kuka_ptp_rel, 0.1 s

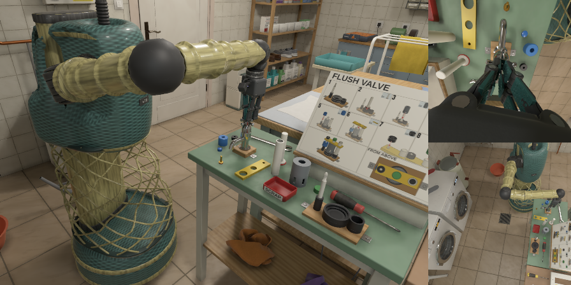R joints 108 23 82 109 106 84 -153, 624 80 160, 0 0 -100, -83 55 0, 8. Torso joints 515. Camera 880 -894 587, -33 81 -48, 92 40 3

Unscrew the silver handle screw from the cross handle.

PTP_REL {A1 -0.18, A2 0.06, A3 0.20, A4 0.02, A5 0.09, A6 0.05, A7 -2.23}
GRIP(5.2)
